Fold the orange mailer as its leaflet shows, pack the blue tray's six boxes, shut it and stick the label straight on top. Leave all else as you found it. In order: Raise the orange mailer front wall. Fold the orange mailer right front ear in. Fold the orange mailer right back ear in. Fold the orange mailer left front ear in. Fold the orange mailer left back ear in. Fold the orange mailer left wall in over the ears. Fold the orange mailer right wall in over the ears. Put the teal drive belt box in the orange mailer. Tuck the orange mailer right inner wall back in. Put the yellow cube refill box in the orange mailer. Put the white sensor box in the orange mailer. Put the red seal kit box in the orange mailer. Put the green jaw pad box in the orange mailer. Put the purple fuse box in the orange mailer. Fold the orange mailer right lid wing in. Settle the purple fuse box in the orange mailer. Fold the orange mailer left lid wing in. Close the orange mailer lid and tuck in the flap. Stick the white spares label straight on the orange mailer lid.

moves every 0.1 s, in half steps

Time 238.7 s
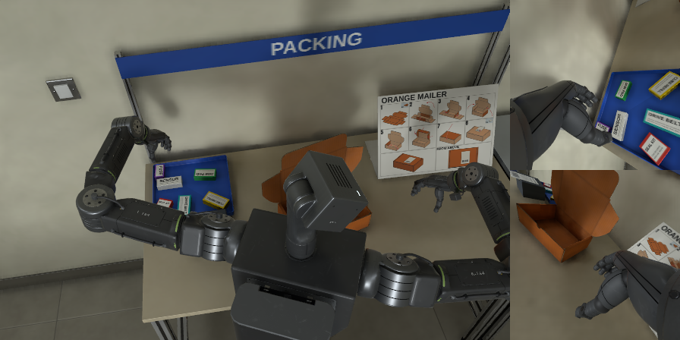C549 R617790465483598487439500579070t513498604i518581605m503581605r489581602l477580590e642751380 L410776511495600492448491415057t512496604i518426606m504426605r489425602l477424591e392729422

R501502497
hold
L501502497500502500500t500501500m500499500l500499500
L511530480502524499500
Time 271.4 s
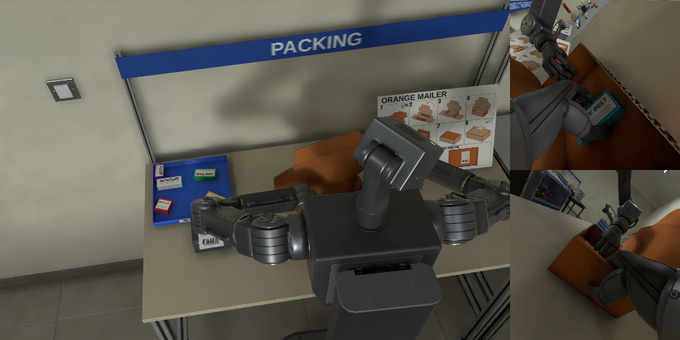C549 R583822488469595490411468469004t513533601i518549604m504551604r489552601l477560591e657766446 L547825472500600502407501463039t512485604i517433605m503434605r489434602l477436591e455769443

R504534502t501501499i504498499m500499499r500499500l501498500 Lt502477495i500512499
R504536502t501498501i505500500m500500499r500501500l501499500
R505536501t501498501i503500500m500501500l501499500 Lt502478495
Rt500499500i501501500m500502500r500503500l500499500
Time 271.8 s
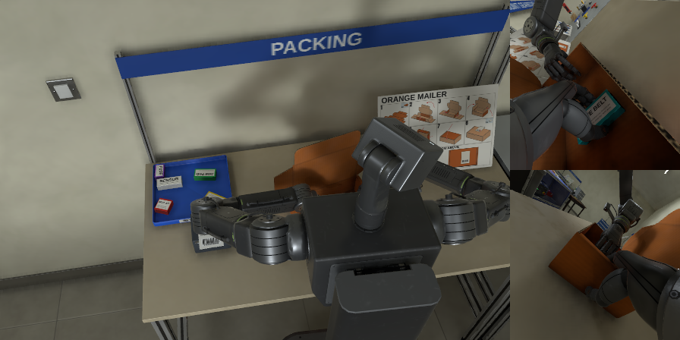C549 R582823488468595491411467468010t514529602i522551604m504551603r489553601l478564591e657767446 L547825472501600502407501463039t512484604i517433605m503433605r489434602l476436591e455769443

R510528501t500500499i501501499m500503500r500503500l501499501 Li500513498
Rt500498500i500501500 Lt502477495i500514498
Rl501496501
Rt499493502i495504501m500499502r500496501l500497501 Lt502477494m501509498r501505499
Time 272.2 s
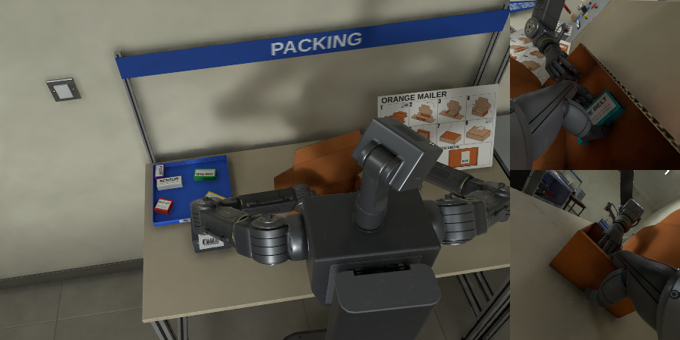C549 R582824488468594492411467468014t514527602i523554604m504554603r489556602l477568591e657767446 L547825472501600502407501464039t512484604i517433605m503433605r489434602l476436591e455769443

Rt499494502i495504501m500499502
Rm500498502r500496500l500497501
Rt500498501i498502501m500496501r500501500 Lt501475493i500515497l501502500
Rm500495500l500497501
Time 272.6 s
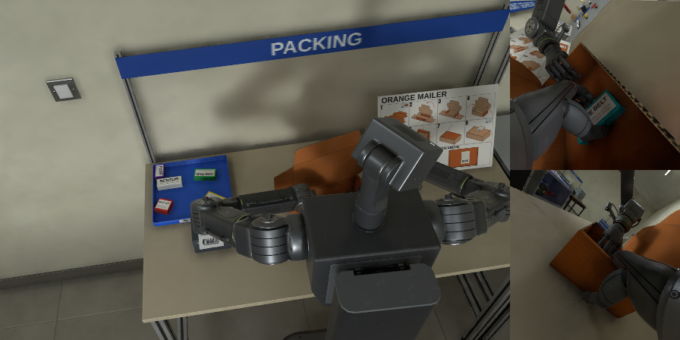C549 R582824488468594492411467468021t513521604i518558605m504552606r489552602l476570591e657767446 L547825472501600502407501464039t513484604i517433605m503433605r490434602l477436591e455769443

Rm500494500r500502500
Rm500494500
Rt500504499i500496499m500499499r500499500l501496501
Rt502520494i500487497m500496497r500497499
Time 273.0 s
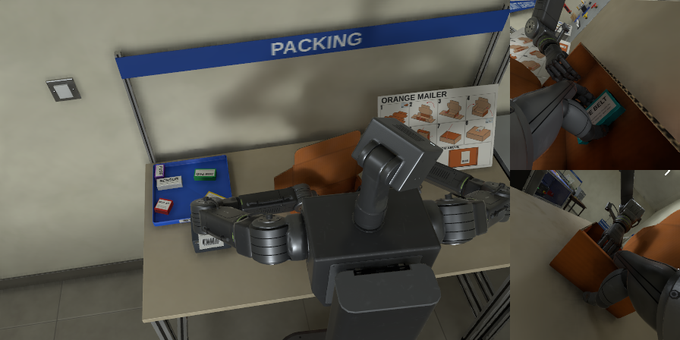C549 R582824488468594492411467468019t513522604i517559606m503547606r489554602l476571591e657767446 L547825472501600502407501463039t513484604i517433605m503433605r490434602l477436591e455769443

Rt504533485i500480493m500492494r501495498l501495501 Lt501477494i500514498
Rt505534481i499480492m501490494r501494498l501494501
Rt504531482i499487494r500496499
R511518503t504532482i500488495m501489495
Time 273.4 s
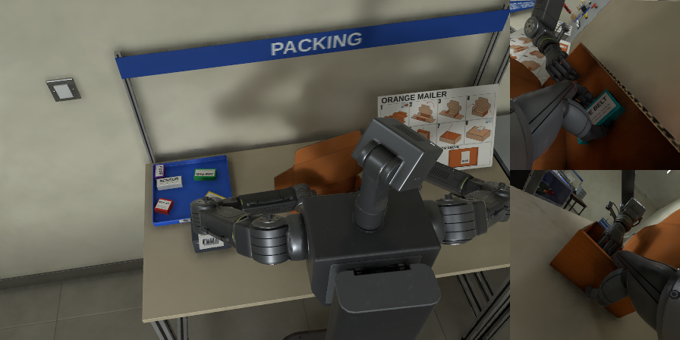C549 R582824488469595493411469468004t513530602i516547602m504547604r490550601l476571591e657767446 L547825472501600502407501464039t513484604i517432605m503433605r490434602l477436591e455769443

R510510501l501494501
R510502501r500497499e501496502
R510494501
R510488501
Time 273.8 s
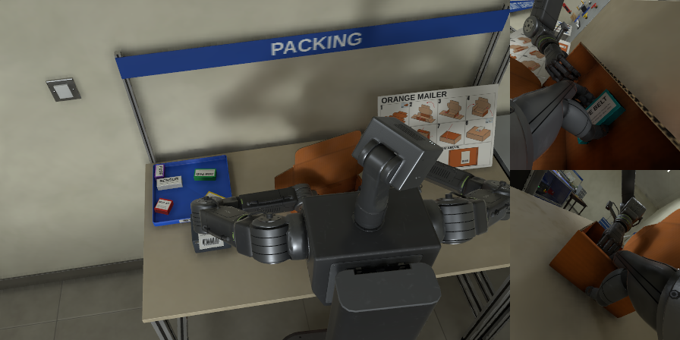C549 R583824489470595492410469468004t513530603i519547603m505547605r489549601l477569591e658766446 L547825472501600502407501464039t513484604i517432605m504433605r490434602l477436591e455769443

hold
Rt505535480i498485494m500486494
hold
hold
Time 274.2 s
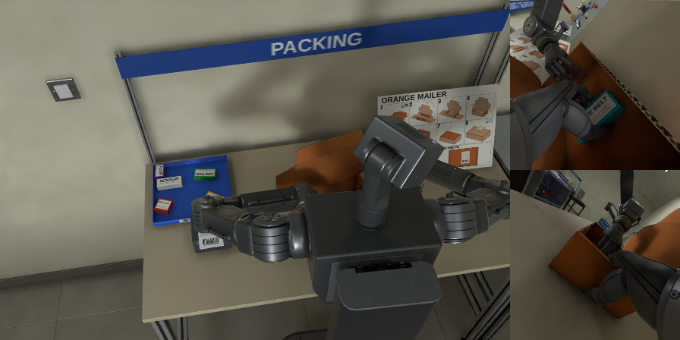C549 R584823489470595491410468469004t513528603i524545603m501545606r489548601l477566592e658766446 L548825472500600502407501464039t513484604i517432605m504433605r490433602l477436591e455769443

Rt506537478i493488494r501498500l499498500
R503496501
R500504500
R500514500i498486493m504486492r500497499l500497500
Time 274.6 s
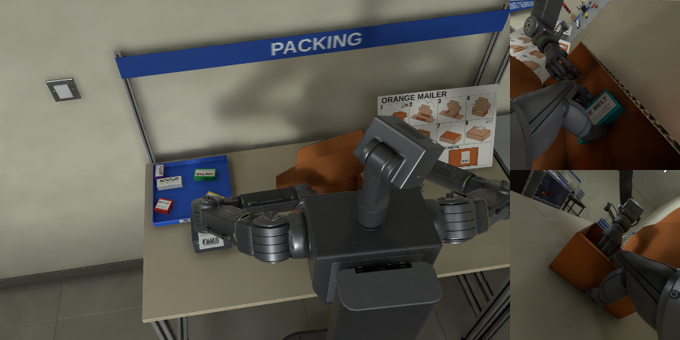C549 R584823488469595491410468469004t512529604i518546603m501545606r490548601l476566591e658766446 L548825472500600502407501464039t513484604i517432605m504433605r490433602l477436591e455769443

R501522502
R501526502
R501526502t506536478m503488492r501497499l501496501
R501526502
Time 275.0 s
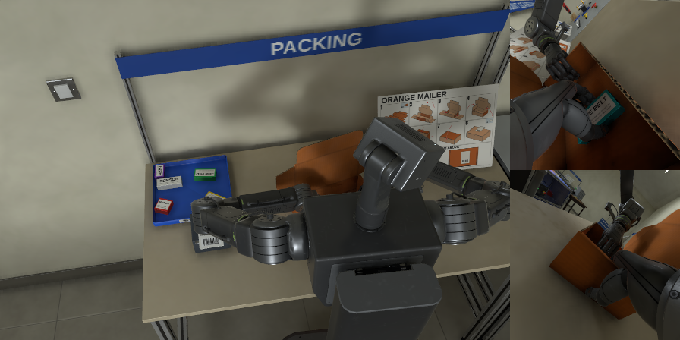C549 R584824488469595491411468469004t512529603i514545603m503545606r489548601l476565591e657766446 L547825472500600502407501463039t513484604i517432605m503433605r490433602l477436591e455769443

hold
Lt501478494r500504500l499502501
hold
Rt505533482i501489494m498489494l501497500
R501528502t504529486i501491496m498490495r500498500
Rt503527488i501493497m497491496r500499500
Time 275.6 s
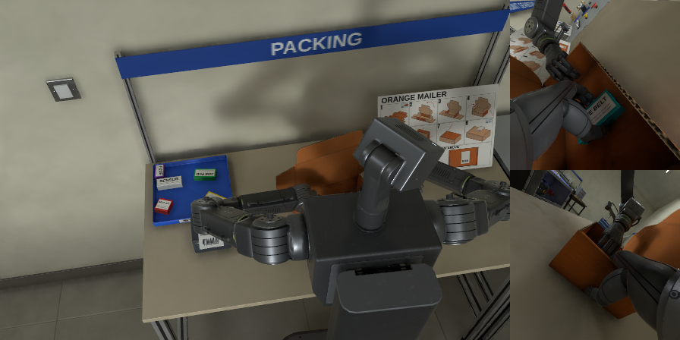C549 R583824489469595492411468468004t513529603i517545603m506545605r490548601l477565591e657766447 L547825472500600502407501464039t513484604i517432605m503433605r490433602l476435592e455769443

R502530499t503525489i500493497
Rt503523490i500494497
Rt502522491i499494498m500492496
Rt501514496i500496499m501495498l500498500
Rt500502500i500499500m501499500r500499500l500499500 Lt501477494r500505499l501502500
Rt500499500i500501500m500501500r500501500l500501500
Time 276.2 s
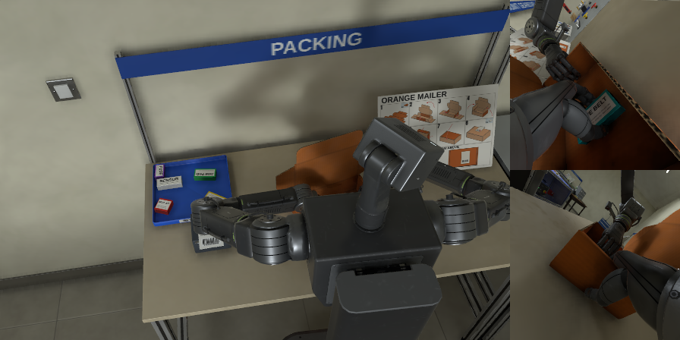C549 R583824489469595492411468468006t513527604i518546603m504545606r490548602l476566591e657766447 L547825472500600502407501464039t513484604i517432605m503433605r489433602l476435592e455769443

Rt500499500m500502500r500502500l500501500
Rt500500499i500502500m500503500r500503500l501501500
Rt500499499i500503500m500503500r500503500
Rt500497500i501507501m500508500r500506500l501502501
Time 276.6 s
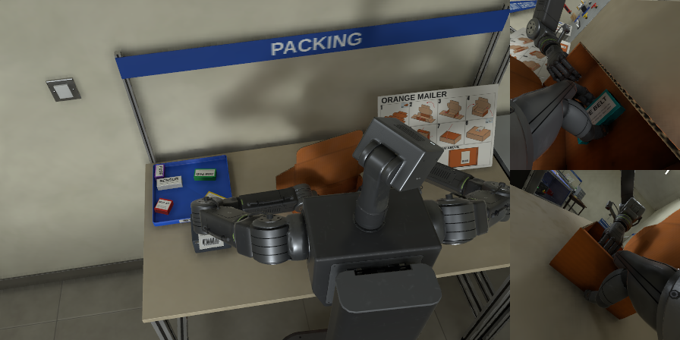C549 R583825489468595492411468468012t512524603i517549603m503548606r490551602l476571590e657767446 L547825472501600502407501464039t513484604i517432605m503433605r489433602l477435592e455769443

Rt500496501i500510502m500508500r500508500
Rt500496501i500510501m500506499
Rt500495501i500508501r500502501
Rm500499500l502495502
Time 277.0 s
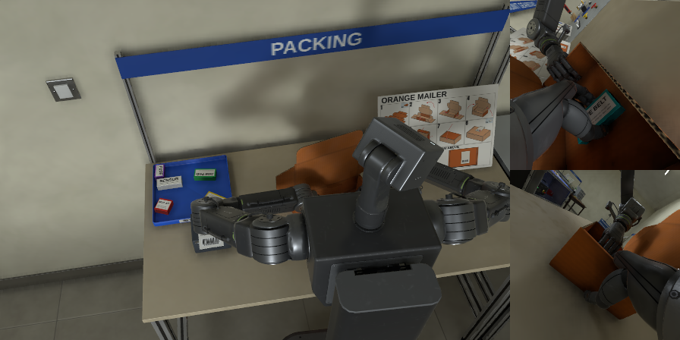C549 R583825489468594492411467468022t513524603i518560605m503556605r490558602l476575590e657767446 L547825472501600502407501464039t513484604i517432605m503433605r489433602l477435592e455769443

Rt501504500i500496500m500497500r500494500l501495502
Rt501505499i500493499r500494500l501496501
R507522500m500498499r500495500l500497501
hold
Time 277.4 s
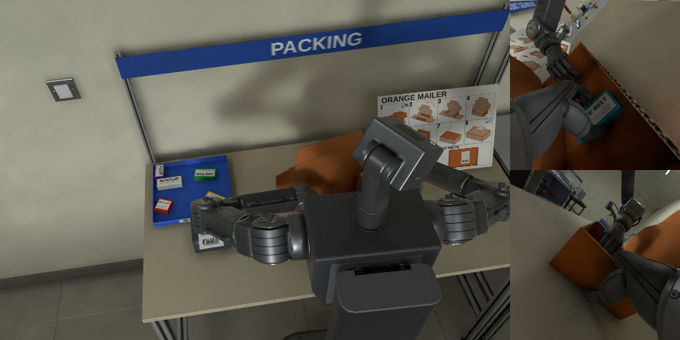C549 R583825489468595493411468468017t513524603i518556605m503553605r490552602l476575591e657767446 L547825472501600502407501464039t513484604i517432605m503433605r489433602l477435592e455769443

hold
R503502498492502498500t500503500l501497501
R502482499493502495500t500501500r500501500l501499500
R504468500495502491500t500499500i500501500m500501500l500501500
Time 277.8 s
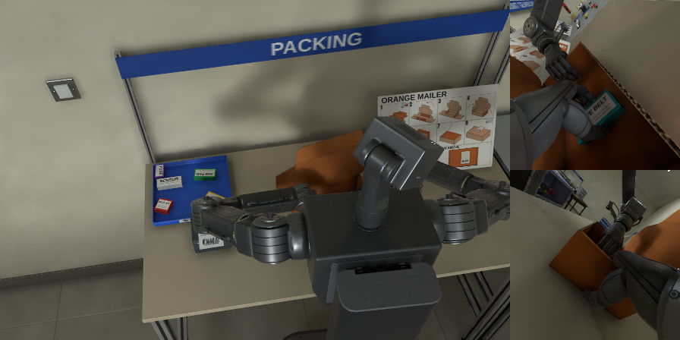C549 R583824489471595492410470468017t513525604i518555604m503552604r490552602l476575591e657766447 L547825472500600502407501464039t513485604i517433605m504433604r489434602l477436592e455769443

R508462502498502492500t500498500i500502500m500502500r500503500
R505470501499502494500t500495500i500505500m500507500r500506500l500501500 Lt500475493l500501500
Rt500495501i500504501m500508501r500509500
Rt500496501i500503501l501497501
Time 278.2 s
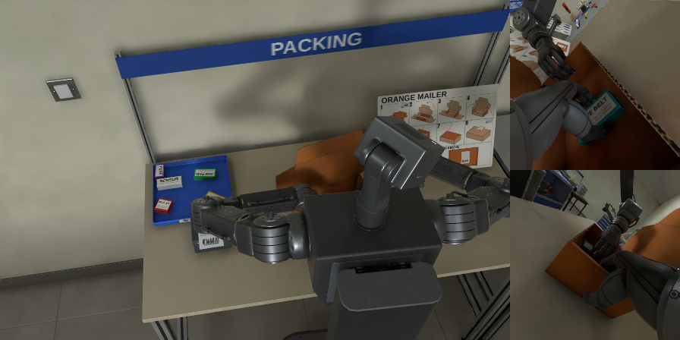C549 R584819489474596491409473469027t513520604i518560605m503560605r490559602l476576591e659763447 L547825472500600502407501464039t513485604i517433605m504434604r489434602l477436592e455769443

Rt500497501i500502501l501496501
R499500498i500501500l501495500
Rl500497500
Rl500497500
Rl500495500
R497500499l500495500
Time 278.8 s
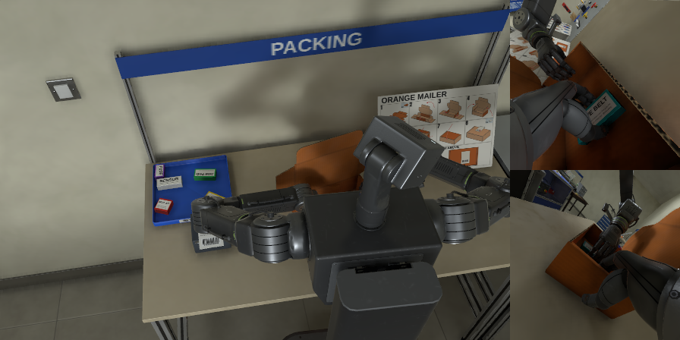C549 R584819489474596491409472469031t513517605i518561605m503561605r490562602l477568592e659763447 L547825472500600502407501464039t513485604i517433605m504434604r489434602l477436592e455769443

Rl500495500
hold
hold
R500472500 Lt500476495i500513499
R500442500t500499500i500501500m500501500r500501500
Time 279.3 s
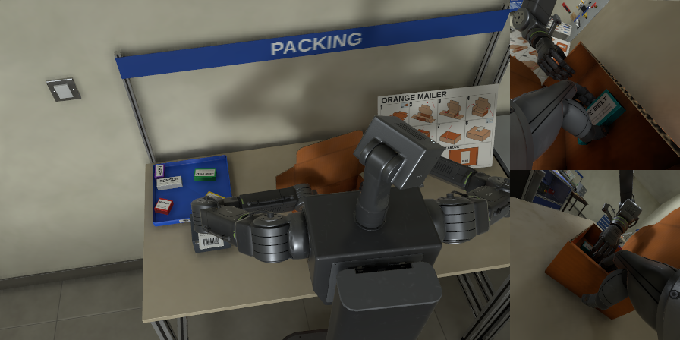C549 R584818489474596491409472469031t513517605i518561605m503561605r490562602l477564592e659763447 L547825472500600502407501464039t513485604i518433605m504434604r489434602l477436592e455769443

R503420501l500501500e520464502 Lt500477495i500512499m500508499
R506418499t500497500i500503500m500502500r500502500l500502500e522462501 Lt500478495i500511499m500507499l499501500
R519422501499502498500t500497500i500503500m500503500r500503500l500503500e525460495 Lt500479495r501503500
R534430499496506498500m500502500
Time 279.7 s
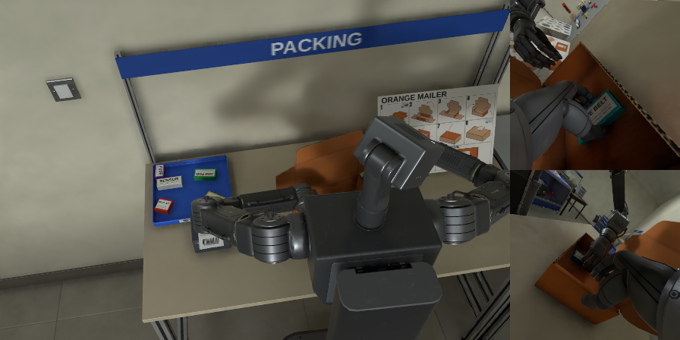C549 R586804489474596491409473470036t513515605i518564605m503563605r490564602l477565592e663756447 L547825472500600501407501464039t513485604i518433605m503434605r490434602l476436592e455769443

R550440499493514492500t500496500i500504500m500504500r500504500l500504500 L497506499
R562452499491522489500t500498500i500502500m500502500r500502500l500502500 L498502497l500502500
R567458500490526487500t500495500i500505500m500505500r500505500l500504500 L499498498
R570460501489526485500t500498500i500502500m500502500r500502500l500502500 L496494498
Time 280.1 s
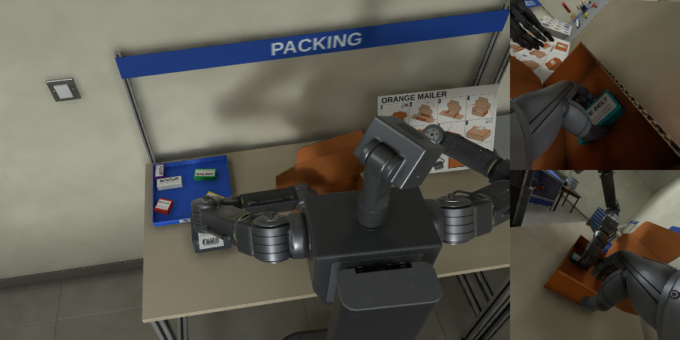C549 R596794489479597490404477481043t512512605i518567605m503567605r490567602l477569592e670749441 L547825472500600501407500463039t513485604i518433606m503433605r490434602l477436592e455769443

R568460509489526485500t500494500i500505500m500506500r500506500l500505500 L489494497
R561460522489528485500t500498500i500502500m500502500r500502500l500502500 L481494495498502501500
R554464540489528485500t500494500i500506500m500506500r500506500l500505499 L475498494
R546468554490528483500t500497500i500502500m500502500r500502500l500502500 L475500494
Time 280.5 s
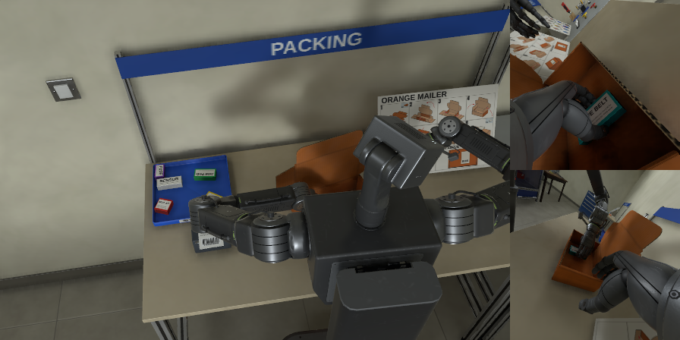C549 R608787493485598487401485499052t512507605i518572605m503572605r490572602l477574592e673743437 L545824471500600500407500464039t513485604i518433606m503434605r490434602l477436592e453767442

R539472563490528483500t500493500i500506500m500506500r500506500l501504499 L484506496
R535472568490528483500t500497500i500503500m500503500r500503500l501502499e481492539 L491512496
R533472569491528484500t500494500i500506500m500506500r500506500l500505498e480484542 L496512498
R531472565492526486500e480476542
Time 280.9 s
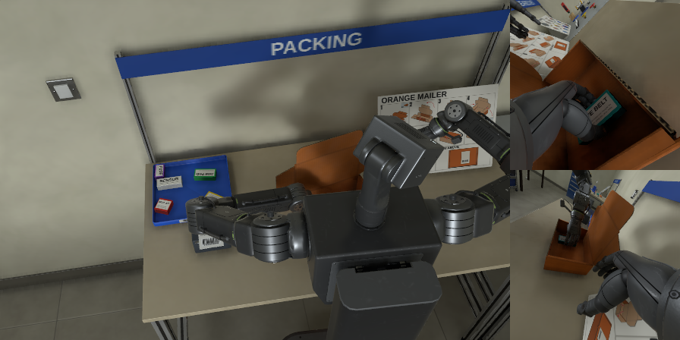C549 R615783505492598482402495517064t512501605i518578605m503577606r490578603l477577591e670742443 L543825471500600500407500464039t513485604i518433606m503434605r490434602l477436592e451767441

R522480545494518490500e485482530
Rl500502499e491490517
Rm500501500
hold
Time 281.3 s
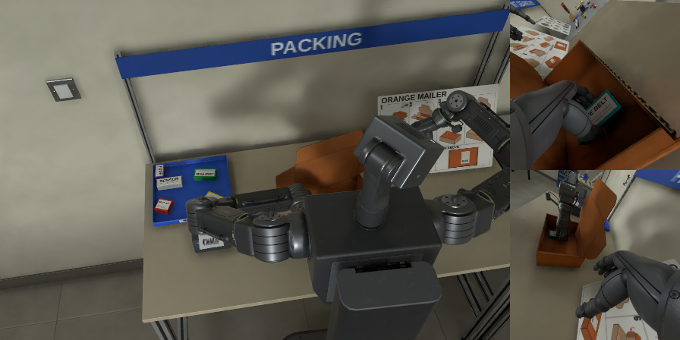C549 R618780510494598479403500525070t512498605i518580605m503581606r490581603l477580590e669739447 L543825471500600501407500464039t513485604i518433606m503434605r490434602l477436592e451767441

hold
Lt499489498i500506499m500504499r500502500l501500500
L496504498t501500500i500501500m500501500r500501500l501500500
Lt500501500i500499500m500499500r500499500l500499500
L498502497
Lt499500500i500499500m500499500r500498500l499499500
L498500497t500501500i500498500m500498500r500498500l499498500
Lt500504500i500496500m500496500r500496500l500495500
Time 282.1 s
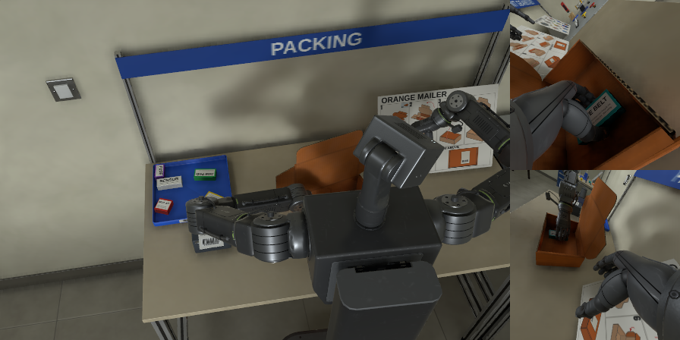C549 R618780510495598479403500525070t512498605i518580605m503581606r490581603l477580590e669739447 L543825471500600500407500464045t513488604i518430606m503431605r490432602l476434592e451767441

L499490498r500497500
L499444498t500504500i500499500m500498500l500496500
L494394497t500502500i500502500m500501500l500497500
L467372491i500502500
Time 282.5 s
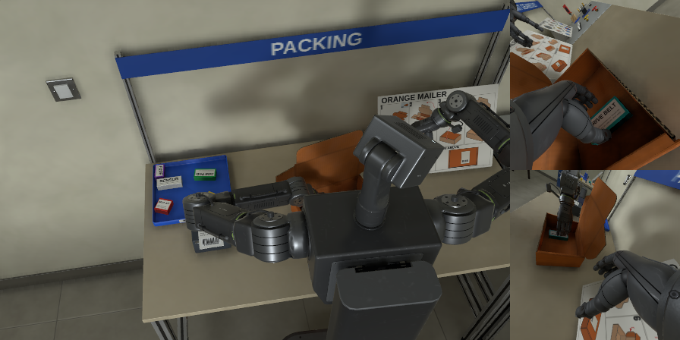C549 R618780510495598479403500525070t512498605i518580605m503581606r490581603l477580590e669739447 L542814471500600500407500464051t513492604i518429606m503429605r490429602l477428592e450764442

L432386482i500501500m500501500l500498500
L392428473l500499500
L362466467t500501500i500499500m500499500r500499500l500499500
L346490463
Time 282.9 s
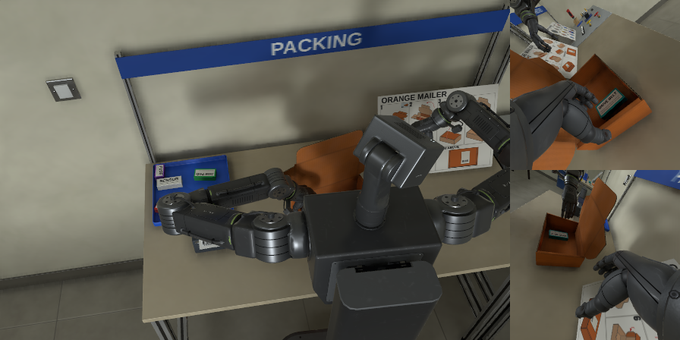C549 R618780510494598479403500525070t512498605i518580605m503581606r490581603l477580590e669739447 L523802467500600501407500464051t513492604i518429606m503429605r490429602l477426592e436751432

L342498463t500502500i500498500m500498500r500498500l500499500
L341500470
L345500484497496499500t500502500m500498500r500498500
L362500530500478500500l500499500
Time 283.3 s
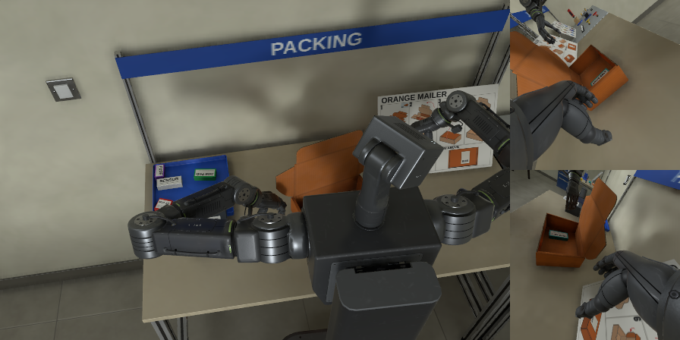C549 R618780510495598479403500525070t512498605i518580605m503581606r490581603l477580590e669739447 L496802462500600500407500463054t513494604i518427606m503427605r490427602l477425592e424738407

L382500576500460500500i500498499m500498500r500498500
R500500500 L395506610498446501500t500501500l500499500
L399514621498442501500t500502500i500498500l500499500
L391528607501442502500
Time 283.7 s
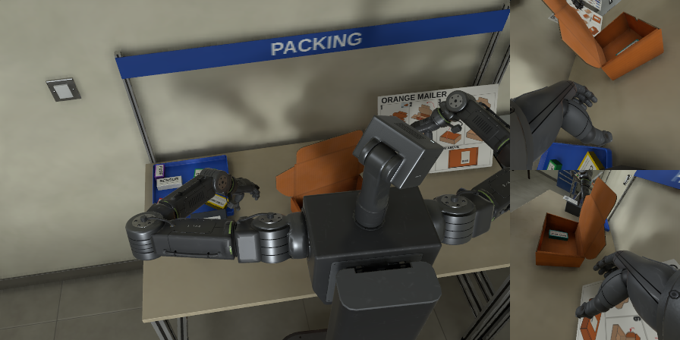C549 R618780511495598479403500525070t512498605i518580605m503581606r490581603l477580590e669739447 L477803481501600499423500436058t513496604i518425605m503426605r490425602l477424591e424736406

L380542591501442502500t500502500i500499500m500498500r500498500l500498499
L370550576503442501500i500499500e505510525
L373550567501444502500
L409536546502460503500
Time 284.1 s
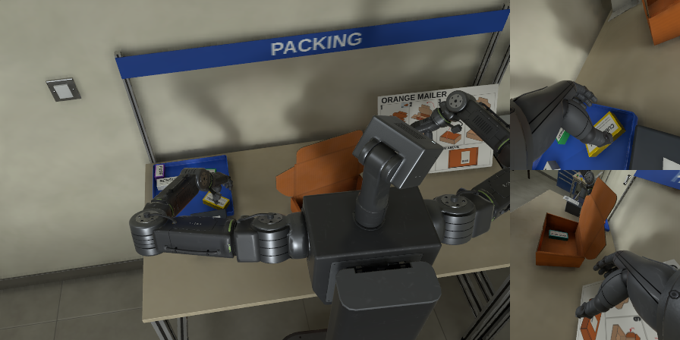C549 R618780510495598480403500525070t512498605i518580605m503581606r490581603l477580590e669739447 L456812495501600499448500414061t513497604i518424605m503424605r490423602l477425592e425738410

L453518523
hold
hold
hold
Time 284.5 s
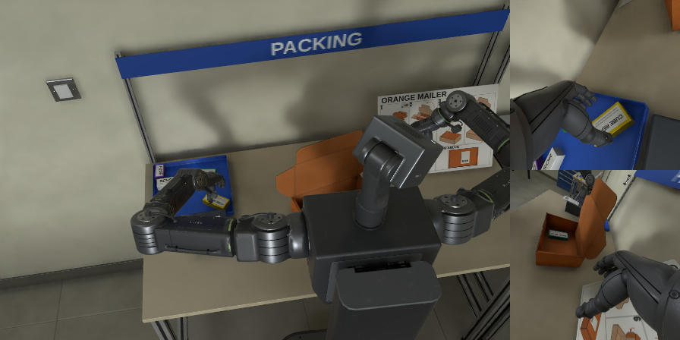C549 R618780510495598479403500525070t512498605i518580605m503581606r490581603l477580590e669739447 L452813497500600500453500412061t513497604i518424605m503424605r490423602l477425592e425739411

L499524498t500498500i500501500m500501500r500501500l500499500
L497550499502498499500t500499500
L497562499
L497554499i500501500
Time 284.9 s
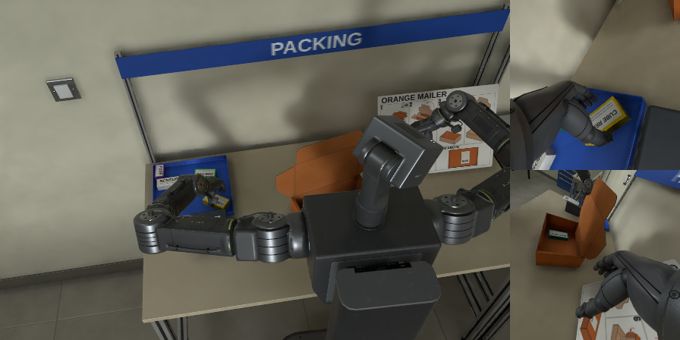C549 R618780511495598479403500525070t512498605i518580605m503581606r490581603l477580590e669739447 L452821497501600500453500411059t513496604i518425605m503425605r490424602l477424591e426742413

L499534498
hold
hold
Lt500497500i500503500m500503500r500503500l500502500
Lt500495500m500501500
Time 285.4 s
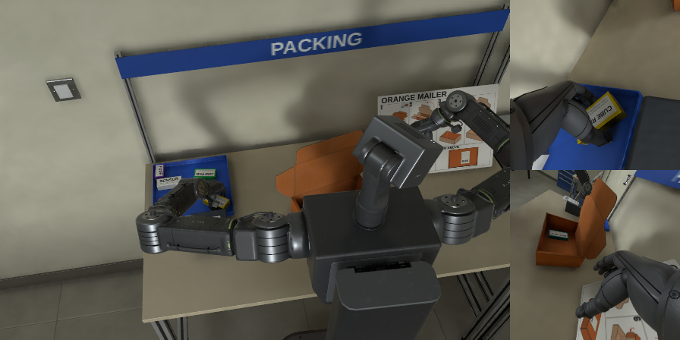C549 R618780510495598479403500525070t512498605i518580605m503581606r490581603l477580590e669739447 L452824497500600500454500411057t513496604i518426605m503425605r490425602l477425592e427743414

Lt500490500i500505500m500502500
Lt500499500i500501500m500502500
Lt500499500i500502500m500503500r499503500l500503500
Lt500498500i500502500m500501500
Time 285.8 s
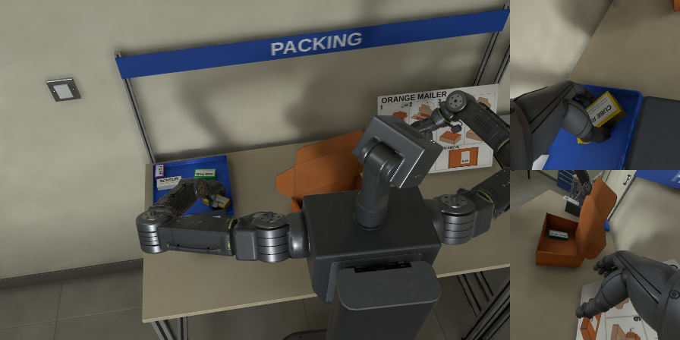C549 R618780510495598479403500525070t512498605i518580605m503581606r490581603l477580590e669739447 L452824497500600500454500411049t513491604i518430605m503428605r490428602l477427591e427743414

Lt500492499i500505500m500501500r500505500l499504500
L501500497t500498500i500503500m500505500
Lt500498500i500502500m500502500
Lt500493500i500505500m500502500r500504500l500504500
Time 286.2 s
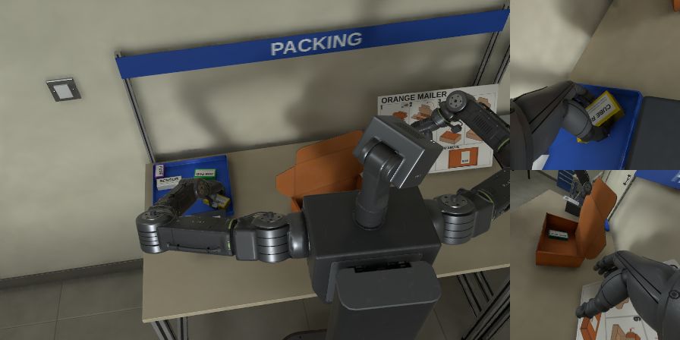C549 R618780510495598479403500525070t512498605i518580605m503581606r490581603l477580590e669739447 L452824497500600500454500411043t513487604i518432605m503431605r490432602l477431591e427744414

Lt501486498i500507499m500502500r500504500
Li500507499r500502500
Lr500502500
hold
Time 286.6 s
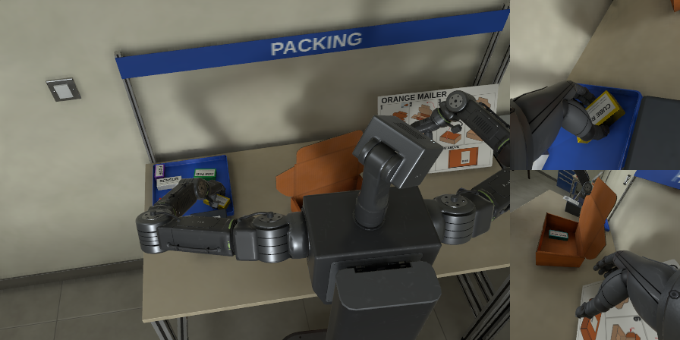C549 R618780510495598479403500525070t512498605i518580605m503581606r490581603l477580590e669739447 L452824497500600500454500411040t513485604i518433605m503432605r489433602l477434591e427744414

Lt500488498
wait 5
L499498498
L499488498
L499472498
L502446499t500485497i500510499m500504499l500502500
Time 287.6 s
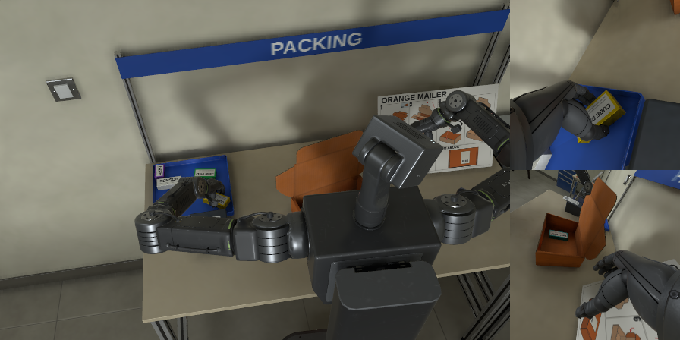C549 R618780511495598479403500525070t512498605i518580605m503581606r490581603l477580590e669739447 L452822497500600500454500411040t513485604i518433605m503432605r489433602l477434591e426743413

L501430497
L501444497
L501470497
hold
